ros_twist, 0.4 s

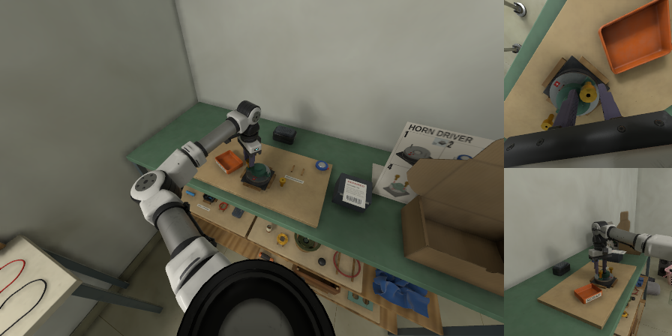R 785 43 883, 0 1 -100, 85 53 0, 34. Base. Camera 249 4 1432, 67 3 -74, 5 -100 0

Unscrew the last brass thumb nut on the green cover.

twist: {linear: {x: -0.001, y: -0.001, z: 0.000}, angular: {x: 0.00, y: 0.02, z: -2.09}}
gripper: {position: 0.034}
cmd_vel: {linear: {x: 0.000, y: 0.000}, angular: {z: 0.000}}
